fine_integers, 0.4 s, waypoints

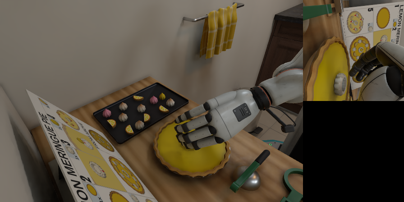R 623 -331 932, 11 -75 -65, 99 3 13, 61, tips 22 24 177, 30 107 179, 6 107 178, -18 107 173, -39 110 155. Camera 991 -121 1370, -56 -57 -60, -68 73 -6
62311,-33104,93229,16978,16531,-6284,6112,2208,2429,17690,3029,10680,17852,568,10661,17819,-1766,10705,17287,-3928,11027,15541

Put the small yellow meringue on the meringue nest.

59317,-38668,95229,16174,17109,-5697,4298,2106,3500,17690,3028,9685,17854,570,9727,17820,-1764,9921,17286,-3930,9945,15542
